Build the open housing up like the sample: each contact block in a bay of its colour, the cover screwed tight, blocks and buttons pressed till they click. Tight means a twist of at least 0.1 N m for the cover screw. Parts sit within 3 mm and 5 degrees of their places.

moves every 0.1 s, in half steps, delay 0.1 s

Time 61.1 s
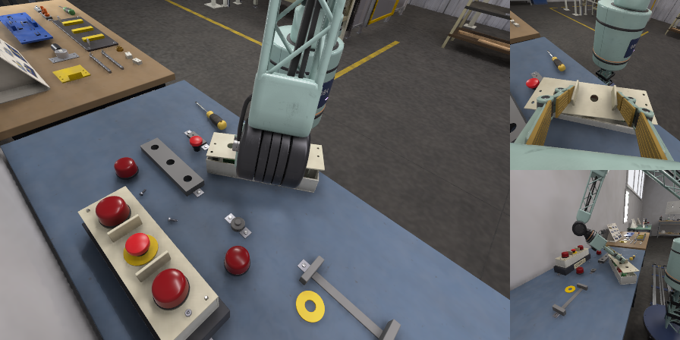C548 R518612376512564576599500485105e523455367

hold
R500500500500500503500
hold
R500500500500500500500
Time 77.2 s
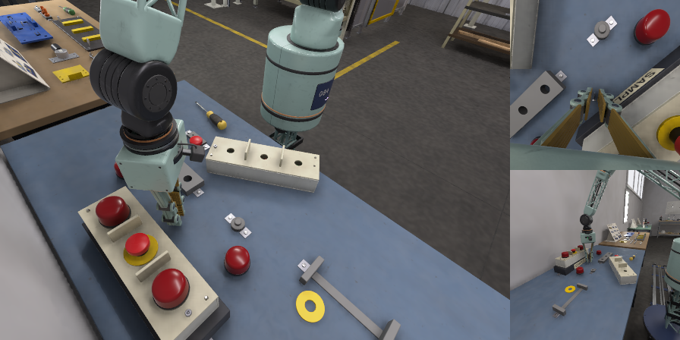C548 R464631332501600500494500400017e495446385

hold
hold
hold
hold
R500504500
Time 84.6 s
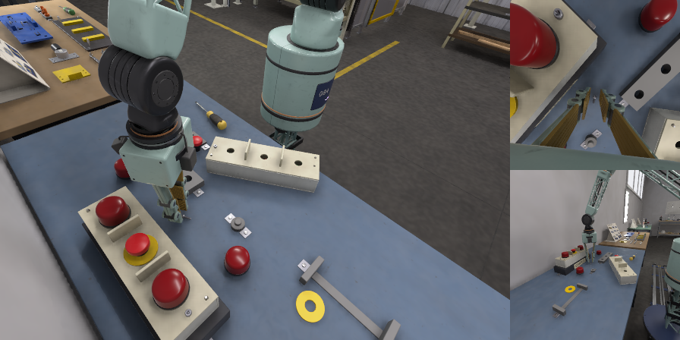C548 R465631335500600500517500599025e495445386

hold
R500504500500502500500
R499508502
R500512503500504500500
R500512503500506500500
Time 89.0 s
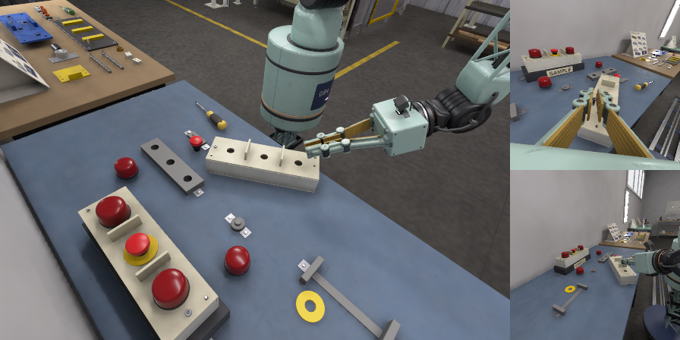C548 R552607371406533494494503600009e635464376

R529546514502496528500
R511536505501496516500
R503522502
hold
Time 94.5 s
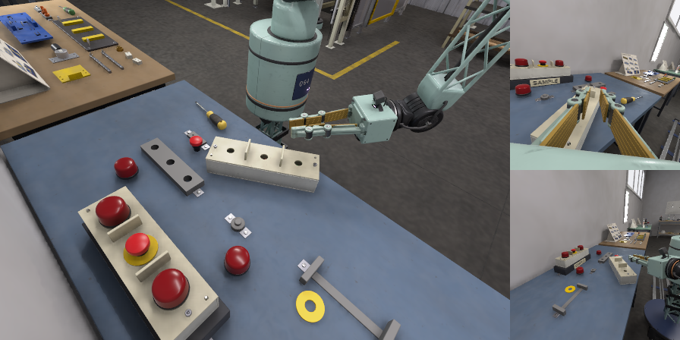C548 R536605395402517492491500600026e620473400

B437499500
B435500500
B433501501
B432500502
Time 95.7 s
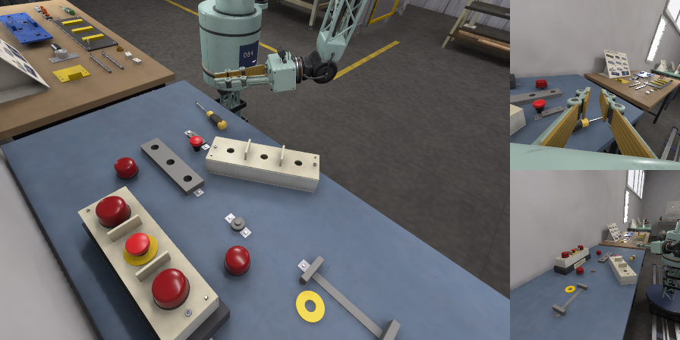C548 R477605452402517491490500600026e561473458

B460500500
B466501500
B472500501
B479500500
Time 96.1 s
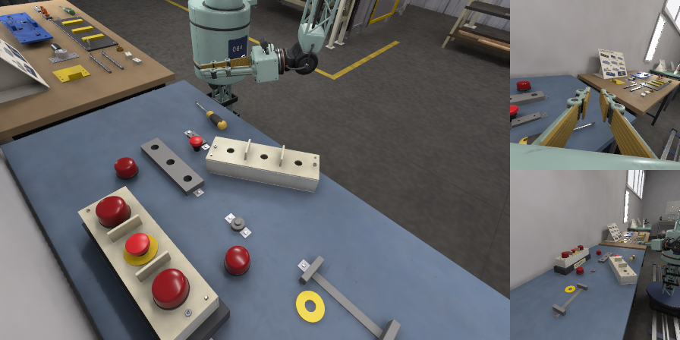C548 R467605463402517490490500600026e553473467

B487500500
B494500500
hold
hold
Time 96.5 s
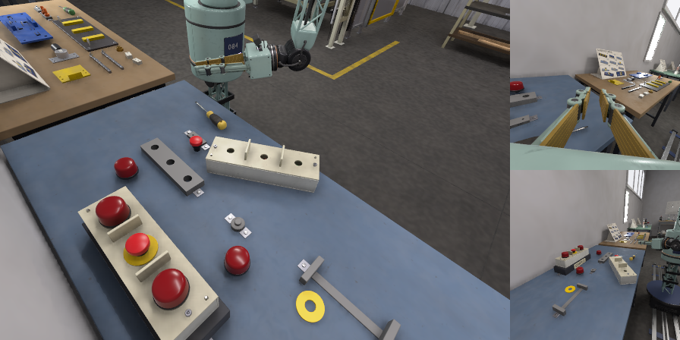C548 R462605467402518490490500600026e548473471

hold
hold
hold
hold
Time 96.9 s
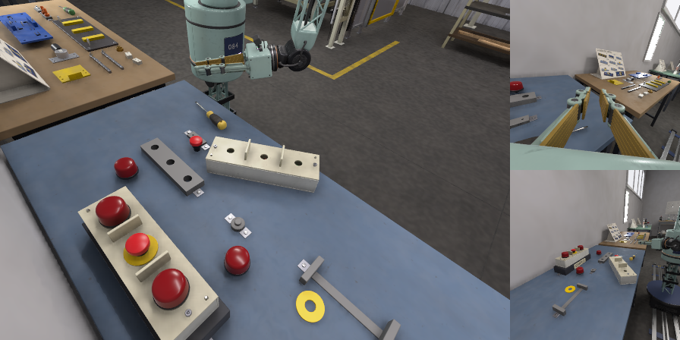C548 R462605467402517490490500600026e548473471

R507490498497506498500
R516482492491514491500
R525482479486526485500
R530488462483536480526
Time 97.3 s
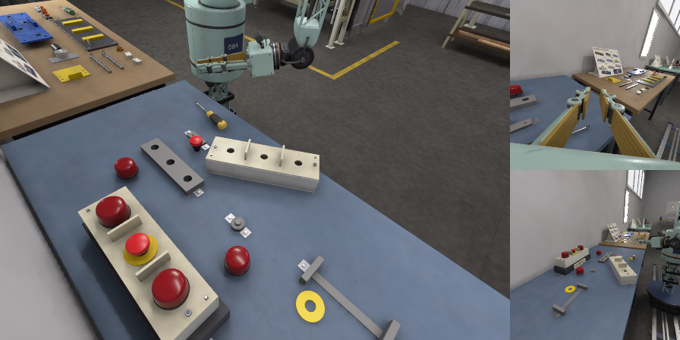C548 R466602465403523499501507600026e543465472

R532498446482542474500
R530508438483544473500
R529520432484544471500
R527530428486542472500
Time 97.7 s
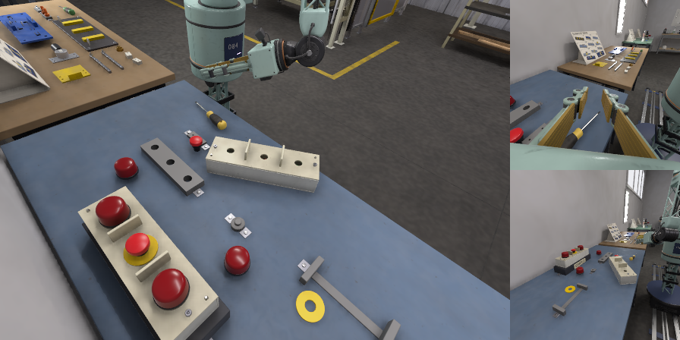C548 R472603454411540522530515594044e531458470

R524536426487540471500
R523544428488538469500
R519552433491538469500
R518558439494536468500
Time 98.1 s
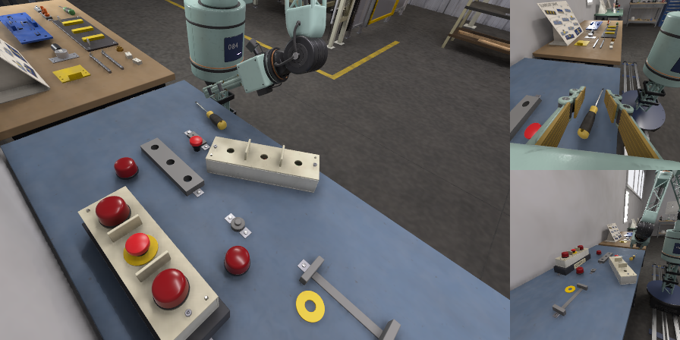C548 R478613437435561545564512576052e512462459

R510560455497532470500
R504554474498528476500
R500540490499516484500
R498524499499508492500
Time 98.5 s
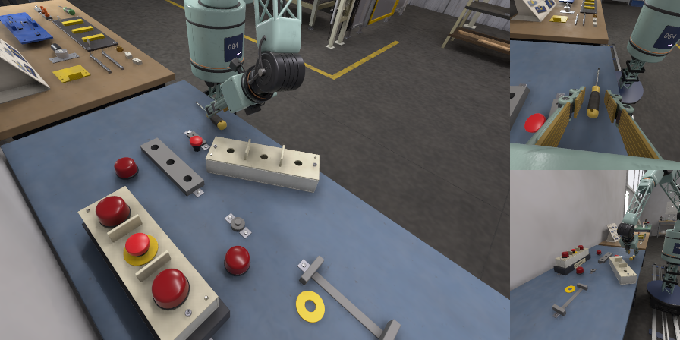C548 R480623430454569556578502563052e502469452

R500510503
hold
hold
hold
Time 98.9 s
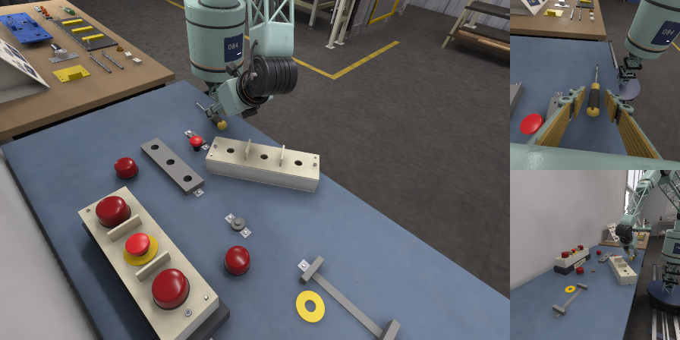C548 R480625430456570556579500561052e500470451

hold
R500512500
R500524500500498500500
R500532503
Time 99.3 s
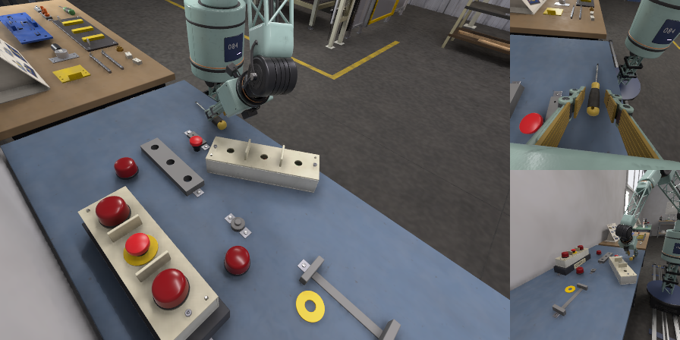C548 R480627430456571556579500562052e500472450

R498532506
R495524506
R496516505
hold
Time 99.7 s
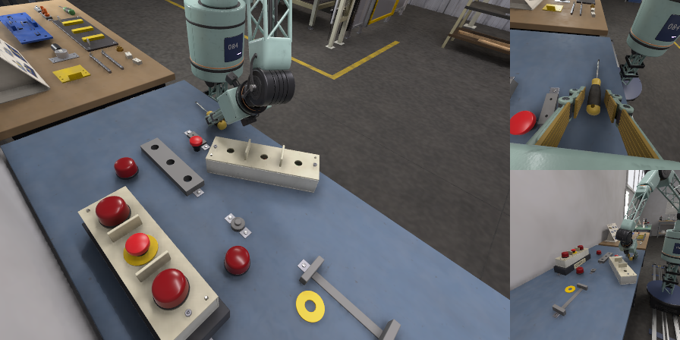C548 R479633432456570556579500562052e500475448

hold
hold
R499500502498500499469
hold
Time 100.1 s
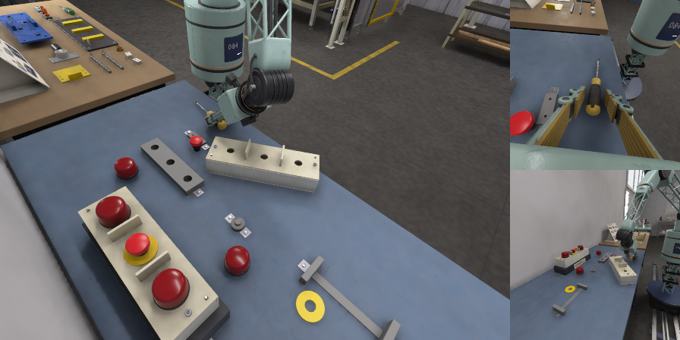C548 R479633432456571555578500562052e500475449

hold
hold
hold
hold
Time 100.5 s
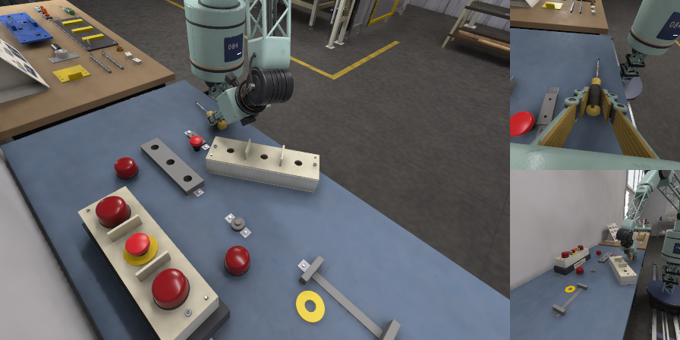C548 R479633432456571555578500562033e500474449

hold
hold
R500488500502500497500
R500474500505498489500
R493458500510494473500
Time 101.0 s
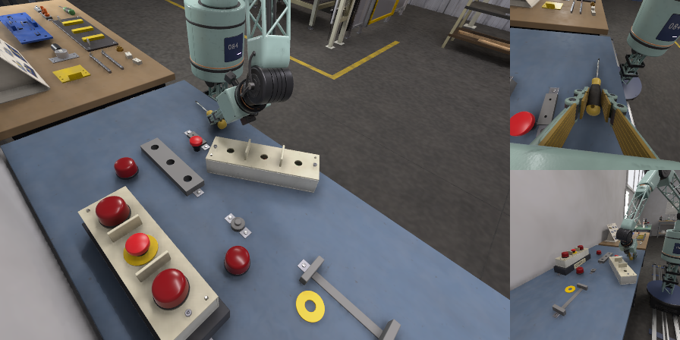C548 R479630432458572556578497563032e499472449

R484446498516492455500
R470438498518492441500
R461436496516490435500
R454438496509490433500
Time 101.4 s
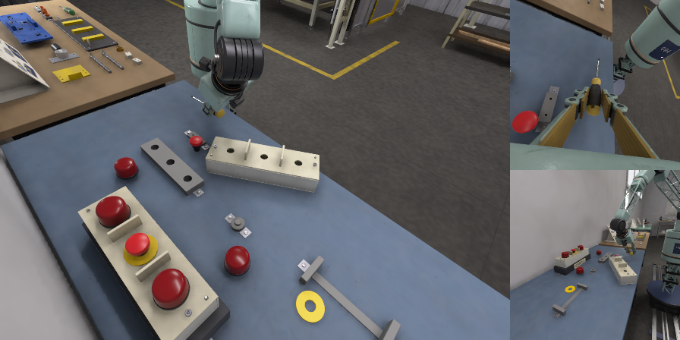C548 R474618431482578561563462568032e480459453

R451440496505490432500
R449444495498488432500
R446446496491488431500
R445450497485488432500
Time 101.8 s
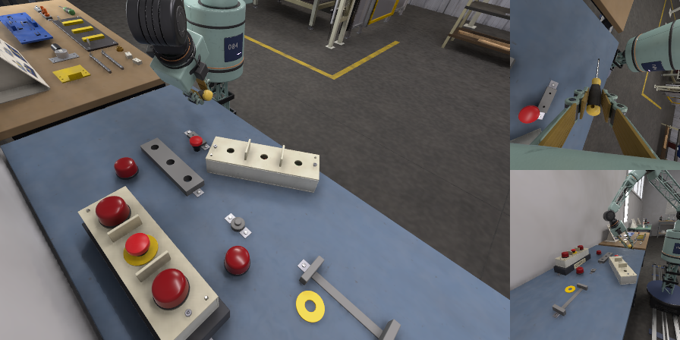C548 R465607431512580559535441573032e461452457

R443454493480488436500
R445462494476490438500
R446466496469490440500
R449474495464490441500
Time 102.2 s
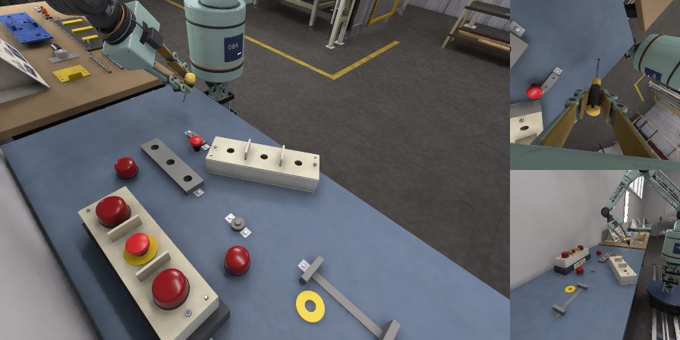C548 R452597430547575546495450586032e431445466

R454482496460490446500
R459498495458490449500
R468510496457492454500
R478522496465496462500
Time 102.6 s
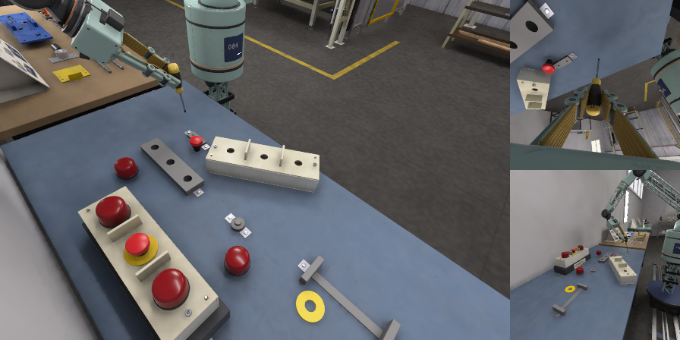C548 R443596429571565528475486596032e412447471

R488528499474498474500
R497528500487498488500
R500520500
R500510500498500513500
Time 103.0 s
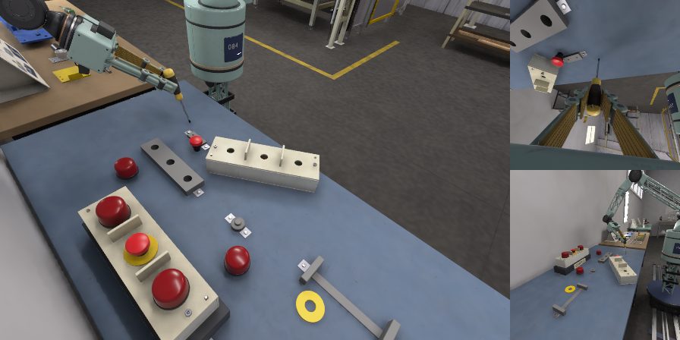C548 R441600428579558522472501596032e404454470

R502508501493500527500
R508506503488500543500
R509506501486500549500
R509506501485500551500
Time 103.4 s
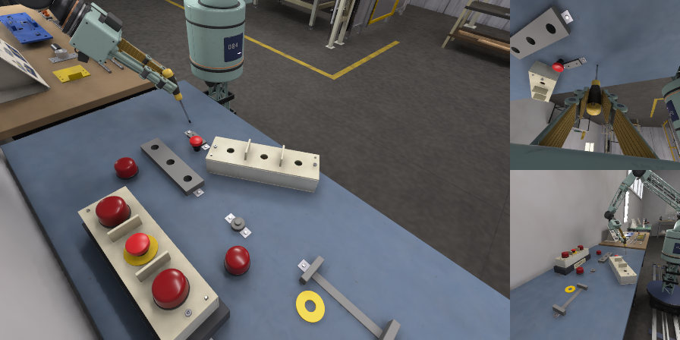C548 R442600429562576518473500596033e415439476

R506508502485500551500
R507508500485500551500
R507508500486500547500
R507508500488500536500
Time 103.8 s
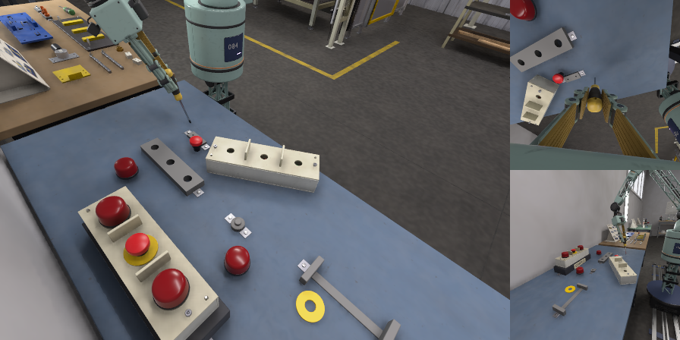C548 R442599429537592511472500596032e429426483

R507508500491500526500
hold
R503508500497502508500
hold
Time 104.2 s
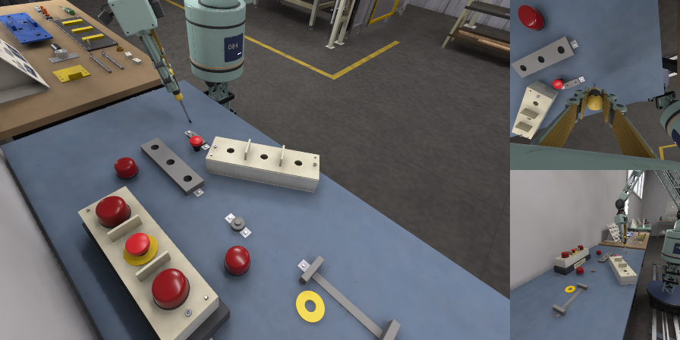C548 R443599429524597507472500596031e439419488

hold
hold
R501502498
R501492498498498503500
R504468495495492504500
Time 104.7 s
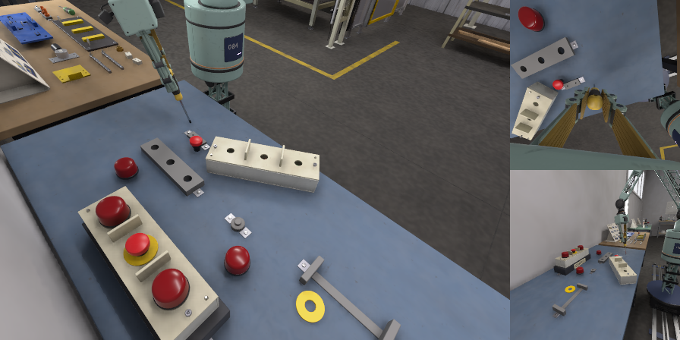C548 R443598429523597506472501596031e440419489

R510444490495484504500
R527428470491470506500
R545426449487456508500
R558432434487452508500
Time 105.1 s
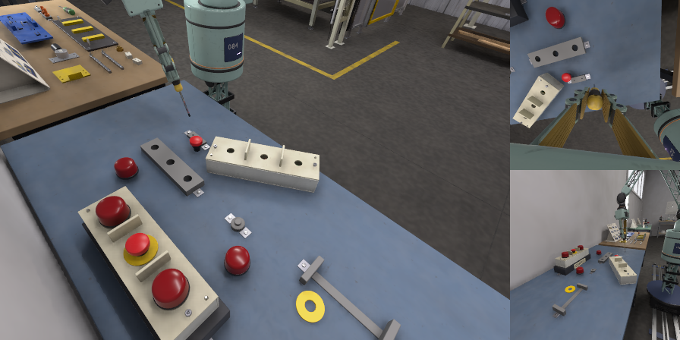C548 R447586424519598503456505590031e444413495

R565442428487452508500
R568452421485452507500
R573458417485452507500
R574470415487452508500
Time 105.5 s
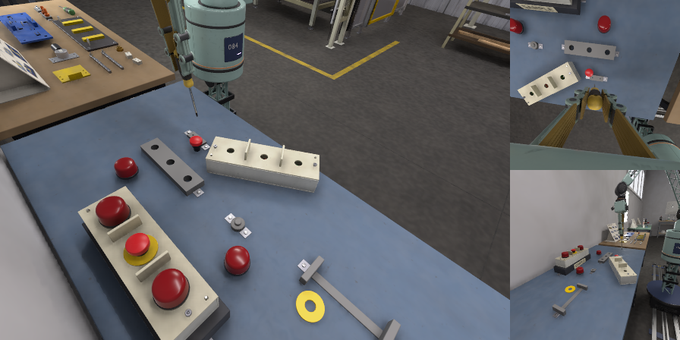C548 R463573406510599500423508563031e459411495

R574482415489450509500
R572500419491450509500
R564518426496452509500
R545538449499462509500
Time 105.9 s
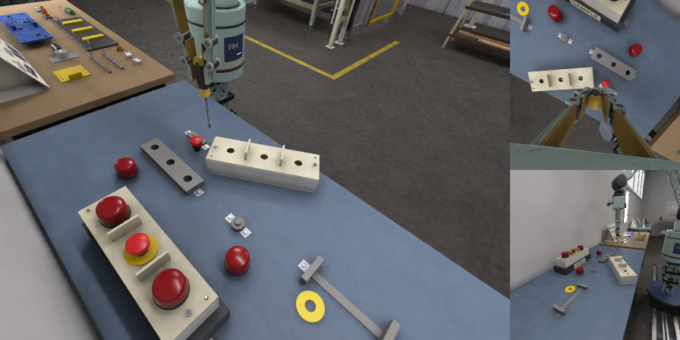C548 R477571390504600499406504533031e468416489

R522546476501474506500
R505532494499488502500
R498514499
R499502502
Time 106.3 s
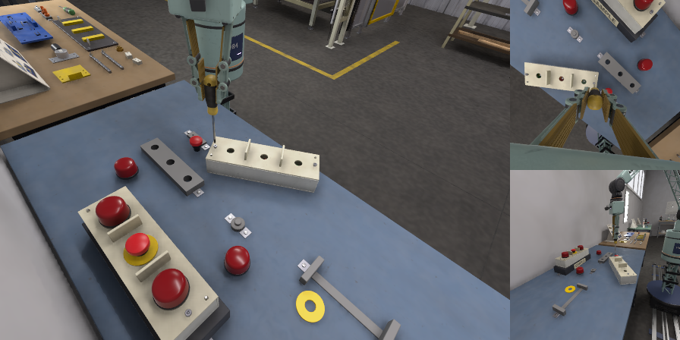C548 R481579385499600501402499517031e474425480

R500502500
hold
hold
hold
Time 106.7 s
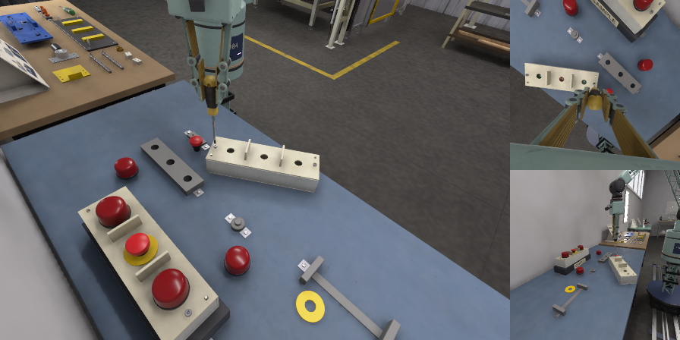C548 R481579385500600500402500518031e474424480

R502502501
R503506500
R501508498
R501508498
R500508500
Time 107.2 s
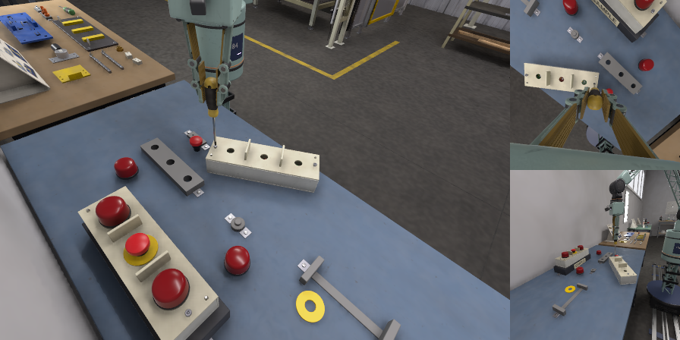C548 R482580385500600500402500518031e474425479

R500508500
R500506500
hold
hold
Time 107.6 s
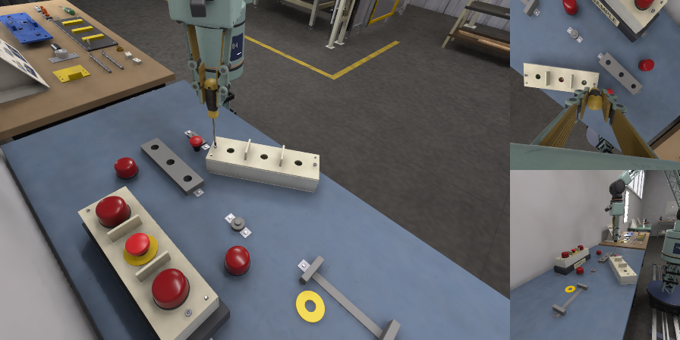C548 R482581385500600500402500518031e474425479

R499506502500534500500
R498506503500570500500
R496506502501582498500
R496506502501582498500
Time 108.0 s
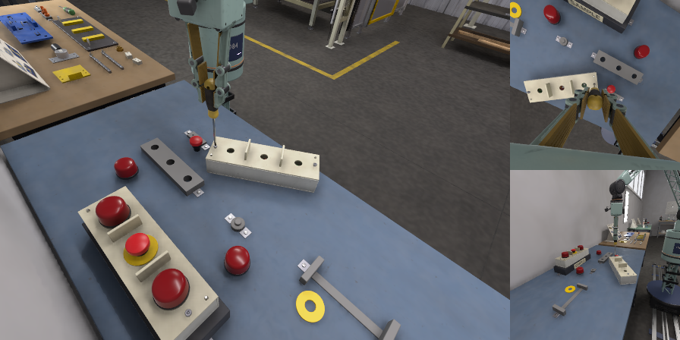C548 R481581385500600500413500549031e474425479

R498506503500580500500
R499504504500580500500
R500504503500580500500
R500504500503580500500
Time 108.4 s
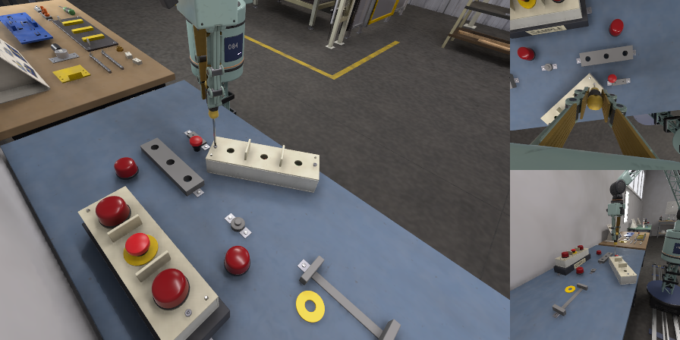C548 R481581386500600499457501590031e473425480

R500504503503580500500
R500504503500580500500
R502504504500580500500
R502504501502580501500
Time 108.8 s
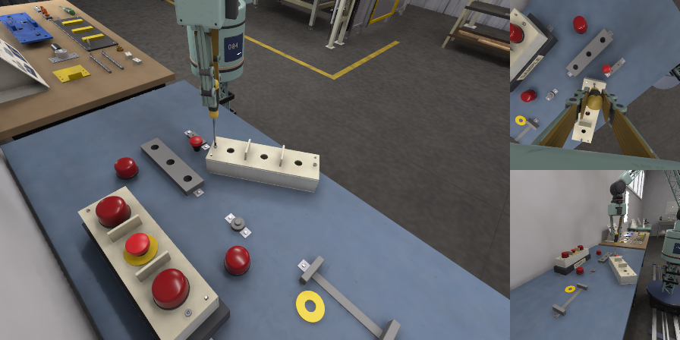C548 R481581386500600499524501597031e474424480

R502504501503580500500
R500504503500580500500
R503504502500580500500
R504504501502580501500
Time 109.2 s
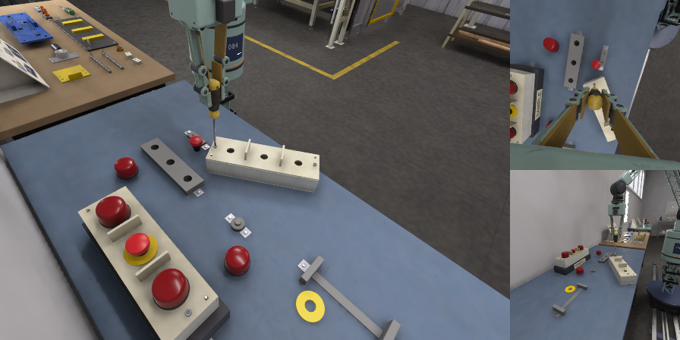C548 R482581387500600499575500566031e474424480

R503504500503580500500
R502504501501580498500
R502504501500580500500
R503504500500580500500
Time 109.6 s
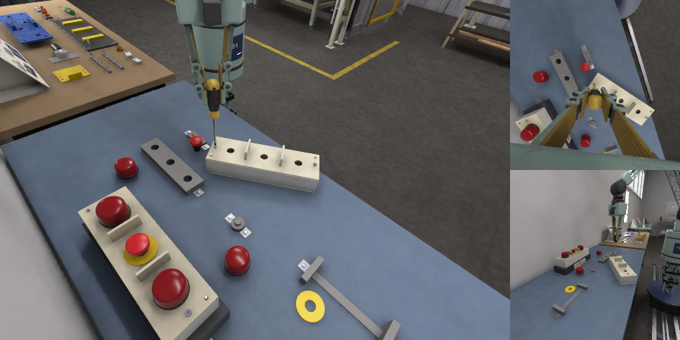C548 R482581387500600499599500512031e474424480

R504504498502580501500
R501504498501580498500
R501504498501580498500
R501504498500580500500
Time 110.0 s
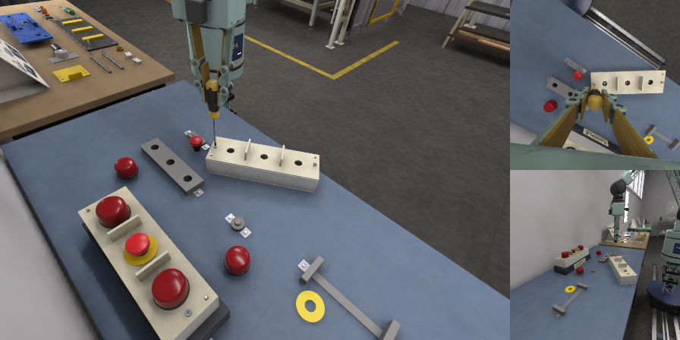C548 R483581386501600499588499453031e474424480

R502504497502580501500
R502504497502580501500
R500504497501580498500
R498504499501582498500
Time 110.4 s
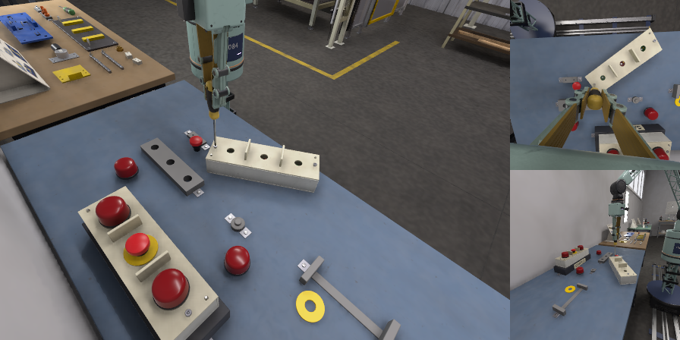C548 R483581386500600500545500411031e475425480

R500504497500580500500
R501504498502580501500
R500504497502580501500
R498504499501580498500
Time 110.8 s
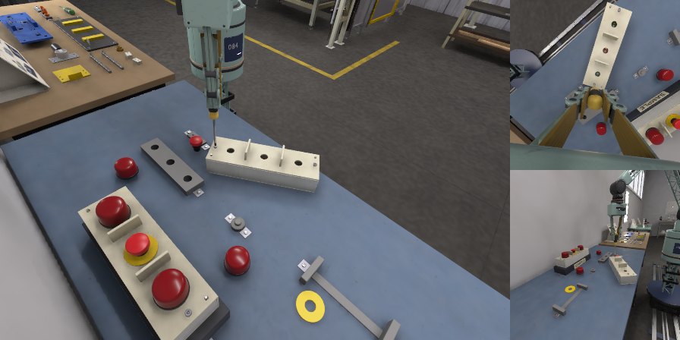C548 R483581385500600500493500400031e475425479

R498504499501580498500
R498504499500580500500
R498504499500578500500
R497504500500580500500
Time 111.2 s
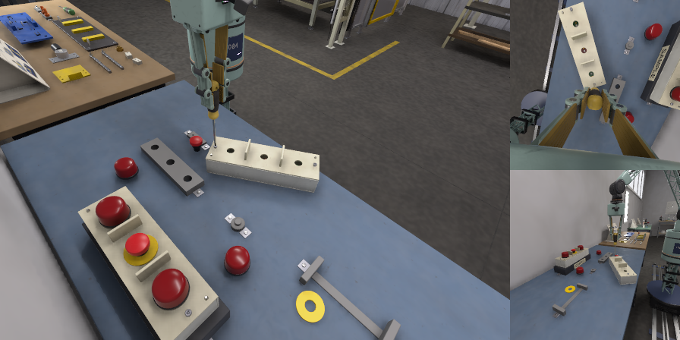C548 R483581385500600500432500427031e475426479

R496504499501580498500
R497502500501566498500
R500494500500536500500
R502490501500498500500
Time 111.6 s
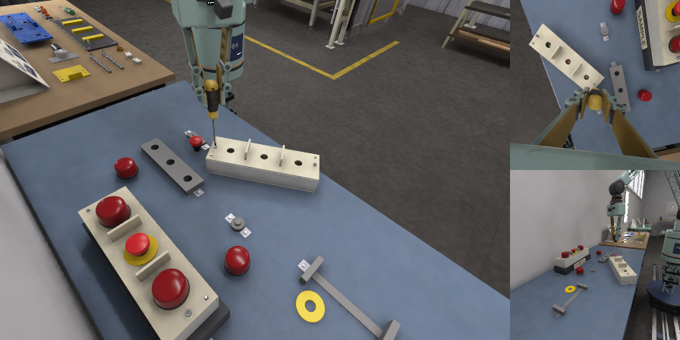C548 R482581385500600500406500465031e474425479

R503492500500458500500
R501498498500430500500
R502500501500422500500
R503500502500422500500
